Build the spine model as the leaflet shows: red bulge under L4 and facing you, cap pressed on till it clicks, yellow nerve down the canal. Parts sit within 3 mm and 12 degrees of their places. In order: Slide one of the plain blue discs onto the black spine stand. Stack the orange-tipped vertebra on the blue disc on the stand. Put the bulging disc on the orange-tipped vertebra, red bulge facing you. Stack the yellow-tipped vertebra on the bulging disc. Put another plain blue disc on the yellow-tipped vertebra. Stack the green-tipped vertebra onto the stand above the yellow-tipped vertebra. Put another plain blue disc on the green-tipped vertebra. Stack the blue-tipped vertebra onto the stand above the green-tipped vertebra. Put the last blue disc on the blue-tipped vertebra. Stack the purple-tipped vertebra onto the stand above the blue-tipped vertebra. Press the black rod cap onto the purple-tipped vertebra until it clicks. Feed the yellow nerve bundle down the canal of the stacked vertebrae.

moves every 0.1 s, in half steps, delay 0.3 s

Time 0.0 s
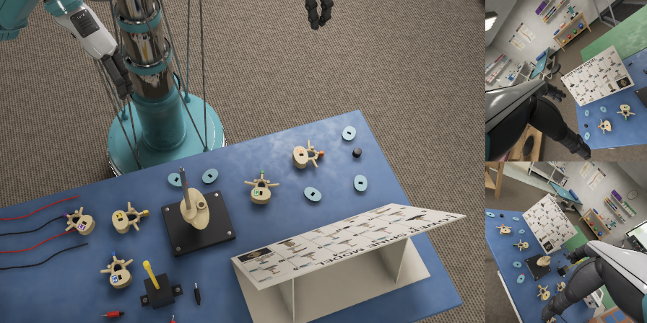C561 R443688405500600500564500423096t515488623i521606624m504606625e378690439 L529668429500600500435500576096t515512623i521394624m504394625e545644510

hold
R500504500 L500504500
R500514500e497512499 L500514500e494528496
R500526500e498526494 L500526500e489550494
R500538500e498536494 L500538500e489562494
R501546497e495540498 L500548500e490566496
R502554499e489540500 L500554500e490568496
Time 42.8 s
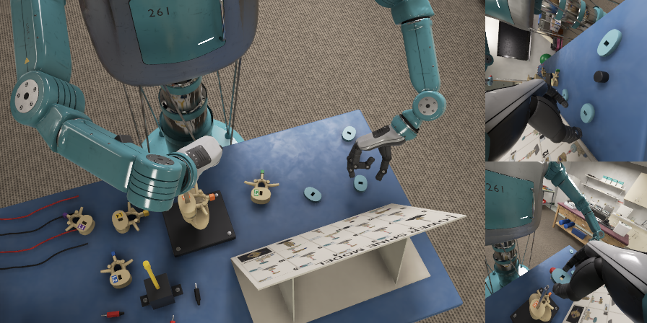C561 R483705366480594528581500559018t516525624i515570625m506544565e423677379 L581773396494584446599500489032t515486624i515421625m506457574e590693473

R482514503499502498500
R494516502500502500500
R500518500
R500516500
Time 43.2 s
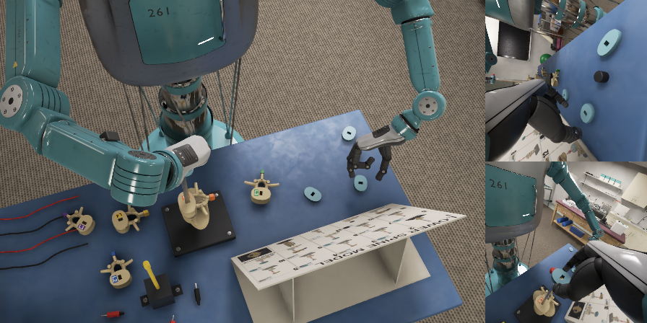C561 R478706366482595526583500556018t516525624i515570625m506544565e415681378 L581773396494584446599500489032t515486624i515421625m506457574e590693473

R500516500
R500514500
R500508500
hold
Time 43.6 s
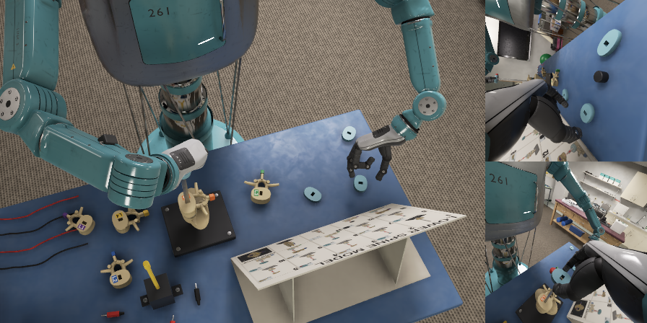C561 R477710366482595526583500556018t516525624i515570625m506544565e413683379 L581773396494584446599500489032t515486624i515421625m506457574e590693473

hold
hold
hold
R500516500
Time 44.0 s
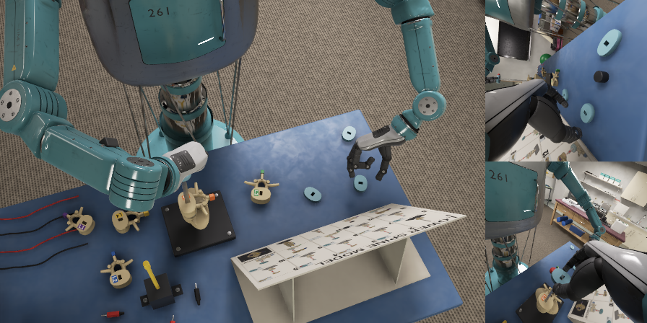C561 R477712366482595526583500556018t516525624i515570625m506544565e413684379 L581773396494584446599500489032t515486624i515421625m506457574e590693473

R500534500
R500552500
R500564500
R500570500
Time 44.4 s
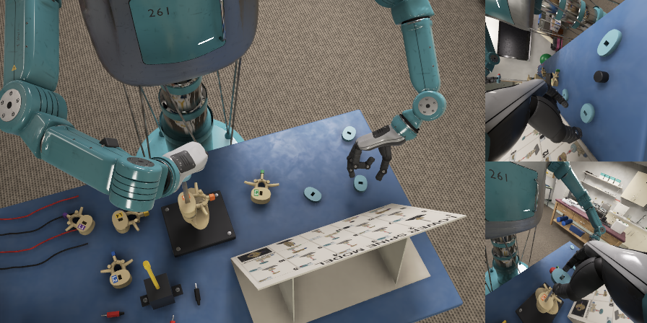C561 R477712366482595526583500556018t516525624i515570625m506544565e413685379 L581773396494584446599500489032t515486624i515421625m506457574e590693473

R500572500
R500572500
R500572500
R500566500e503518507
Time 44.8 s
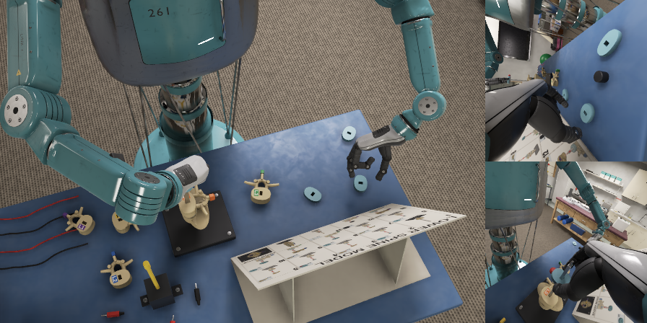C561 R477726367482595526583500556018t516525624i515570625m506544565e413690381 L581773396494584446599500489032t515486624i515421625m506457574e590693473

R500556500
R499540498
R500524500t499505499i501495499
R500512500
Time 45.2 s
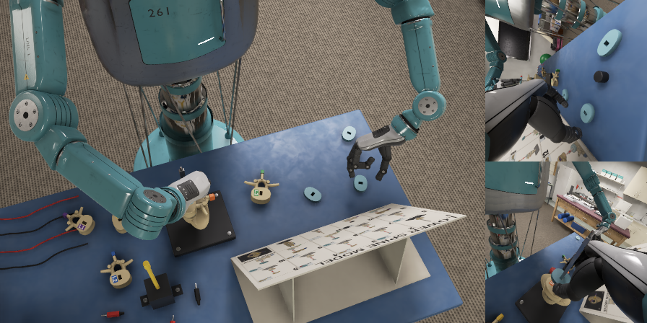C561 R477741367482595527583500556018t516525624i515570625m506544565e414696384 L581773396494584446599500489032t515486624i515421625m506457574e590693473

hold
Rt499507499i501494499
Rt500508499i501493499m500500499
Rt500507499i501494499
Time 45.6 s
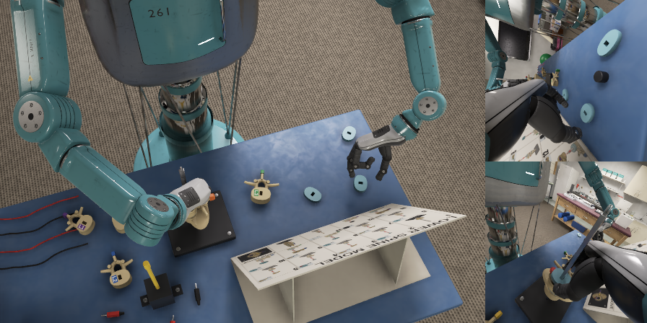C561 R477747366482595526583500556017t515525624i515569625m506544565e415697385 L581773396494584446599500489032t515486624i515421625m506457574e590693473

Rt500502500i500498500
Rt500499500i500501500m500500501
Rt500498500i500501500m500500501
Rt500498500i500502500
Rt500497500i500502500
Rt500497500i500503500
Rt500497500m500499504
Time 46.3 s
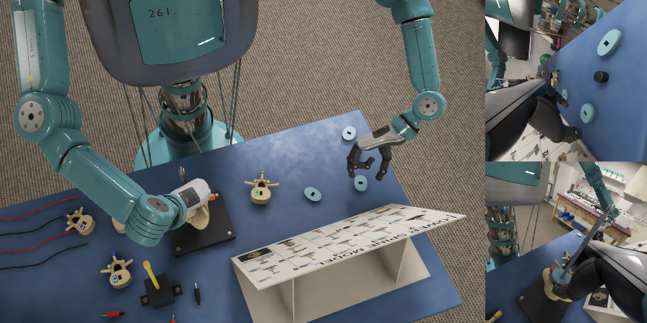C561 R477748366482595526583500556020t515523624i516571625m506544565e415698385 L581773396494584446599500489032t515486624i515421625m506457574e590693473

Ri500502500m500500506
Rt500498500m500500506
R500496500t500497500i500502500m500500505
R503486497t500495500i500505500
R505474491m500500502
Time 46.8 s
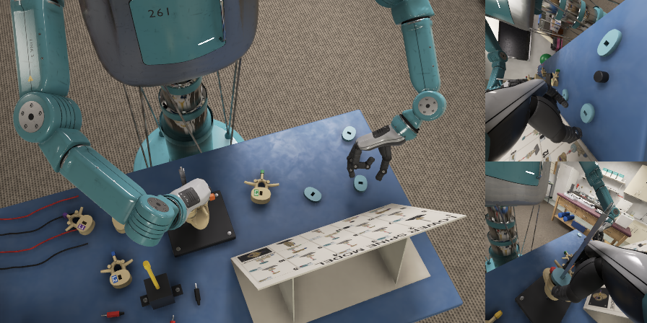C561 R477748367482595526583500556024t515520624i515574625m506543569e415698385 L581773396494584446599500489032t515486624i515421625m506457574e590693473

R508458488t500497500
R512448486
R510452487
R507466491
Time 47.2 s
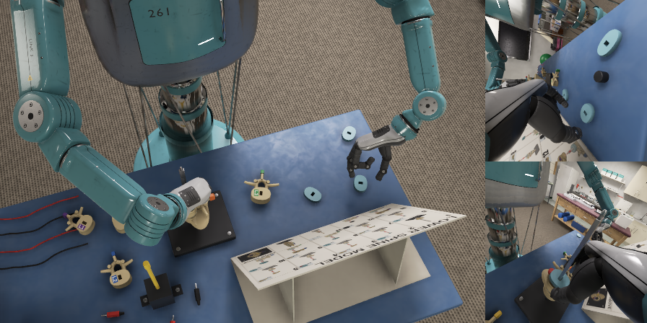C561 R477746366482595526583500556030t515516624i515578625m506543573e416696384 L581773396494584446599500489032t515486624i515421625m506457574e590693473

R502482495
hold
hold
hold
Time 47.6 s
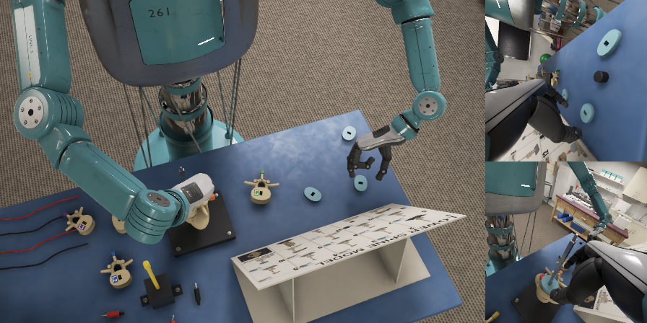C561 R479735363482595526583500556033t515514624i515579625m506544574e418691382 L581773396494584446599500489032t515486624i515421625m506457574e590693473

Rt500499500i500502500m500500501
Rt500493501i501508501m499501512
Rt500484501i504516501m498510532
Rt500479499i505522499m499539546
Rt500481498i506515499m501559536
Ri505509498m502544517
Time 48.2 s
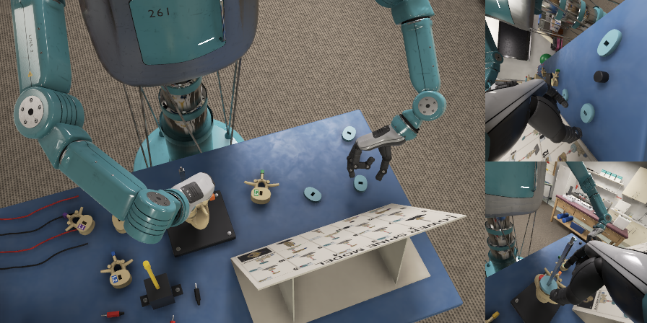C561 R479734363482595526583500556036t515512625i516582626m506543578e418691382 L581773396494584446599500489032t515486624i515421625m506457574e590693473

Rm502525502
Rm501511499
hold
Rt500507501i500498500m500497499
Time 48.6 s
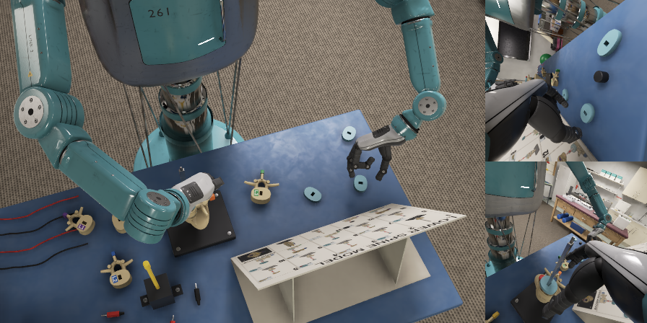C561 R479735363482595526583500556092t515490624i522603625m505590626e418691382 L581773396494584446599500489032t515486624i515421625m506457574e590693473

R498500496500506500500t500513501i500492500m500489500
R497500493500512500500t500515501i500490500m500488500
R493500490500522500500t500512500i500492499m500487500
R490498487500530500500t500506500i500492499m500495500
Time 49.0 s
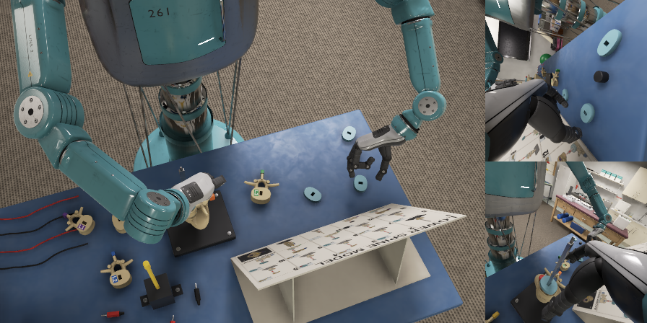C561 R479735363482595526583500556096t515489623i523602625m507605625e418691382 L581773396494584446599500489032t515486624i515421625m506457574e590693473

R489498483500534500500t500503500i500496500m500495500
R488500481500536500500t500503500i501500500m500499500
R488500481502538499500t500507500i500499500m500497500
R488498481502538499500t500500501i500498500
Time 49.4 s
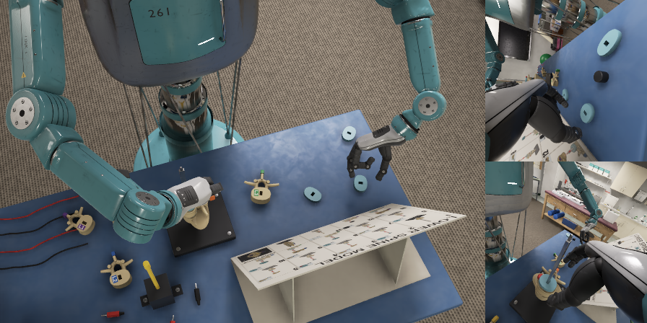C561 R478734361486595528589500545071t515505624i523591625m507590625e413693382 L581773396494584446599500489032t515486624i515421625m506457574e590693473

R487502484500536500500t500498500m500499500e453506507
R483504485500536500500
R480508489500538500500
R477512492500538500500
